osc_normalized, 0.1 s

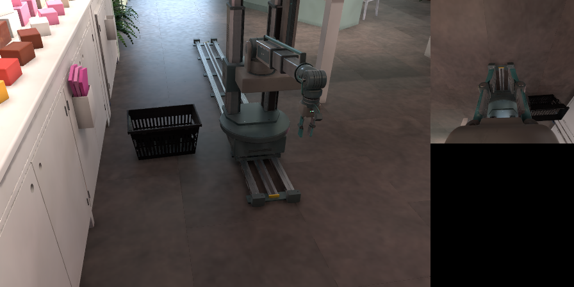R 773 -17 608, 0 -1 -100, 0 -100 1, 26. Base. Camera 1979 -591 1383, -83 14 -54, 17 99 0

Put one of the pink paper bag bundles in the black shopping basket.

[-0.085, -0.123, 0.032, -0.005, 0.001, 0.001, 0.45, 0.000, 0.000, 0.000]
